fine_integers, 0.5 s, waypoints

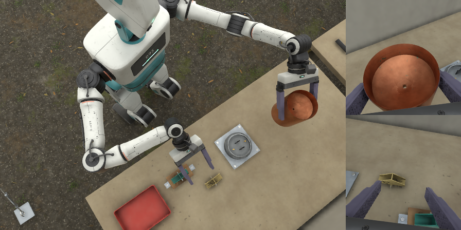R 614 -225 920, 74 -20 -64, -26 -97 0, 96. L 742 184 1048, 64 -46 -62, -58 -82 0, 115. Base. Camera 522 -301 1927, -15 19 -97, 76 65 0
61419,-22465,91972,27247,-3522,12774,9649,74196,18370,104845,24855,-7857,12081,11536,0,0,0

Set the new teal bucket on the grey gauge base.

51510,-27741,91695,27724,-3647,11911,9649,74168,18330,105003,24859,-7842,12106,10200,-12,-4,-2
